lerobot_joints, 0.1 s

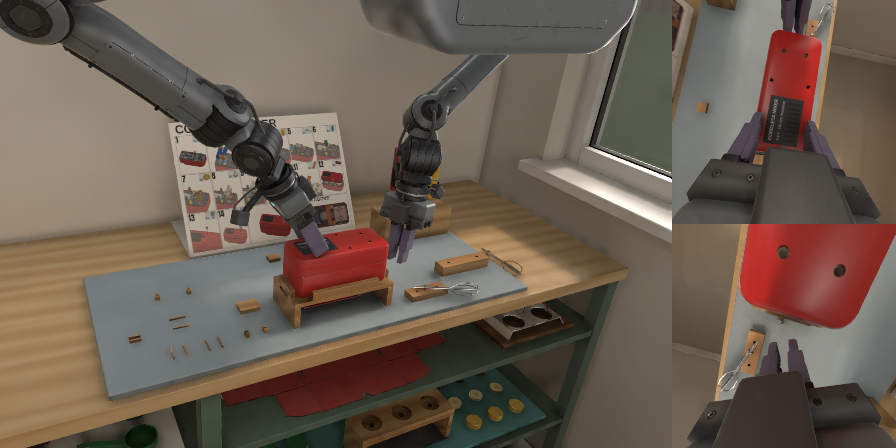R joints 63 24 -126 101 -38 -25 39, 245 -84 88, -9 16 -98, 87 49 0, 15. L joints 56 55 -119 120 -18 -22 40, 228 120 164, 2 -50 -87, -100 -5 0, 60. Torso joints 779. Base. Camera -599 491 642, 80 -41 -44, -42 -91 7
{"right_j1.pos": 62.9, "right_j2.pos": 23.8, "right_j3.pos": -126.5, "right_j4.pos": 101.4, "right_j5.pos": -38.1, "right_j6.pos": -24.5, "right_j7.pos": 39.2, "right_grip.pos": 16, "left_j1.pos": 55.6, "left_j2.pos": 54.9, "left_j3.pos": -118.6, "left_j4.pos": 120.4, "left_j5.pos": -17.5, "left_j6.pos": -22.5, "left_j7.pos": 39.9, "left_grip.pos": 64, "t1.pos": 778.8, "forward.pos": 0.0, "left.pos": 0.0, "turn_left.pos": 0.0}

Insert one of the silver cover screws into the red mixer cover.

{"right_j1.pos": 58.7, "right_j2.pos": 23.0, "right_j3.pos": -124.6, "right_j4.pos": 96.7, "right_j5.pos": -37.1, "right_j6.pos": -24.8, "right_j7.pos": 35.7, "right_grip.pos": 16, "left_j1.pos": 55.5, "left_j2.pos": 54.7, "left_j3.pos": -118.6, "left_j4.pos": 120.2, "left_j5.pos": -17.4, "left_j6.pos": -22.6, "left_j7.pos": 39.8, "left_grip.pos": 64, "t1.pos": 778.2, "forward.pos": 0.0, "left.pos": 0.1, "turn_left.pos": 0.0}
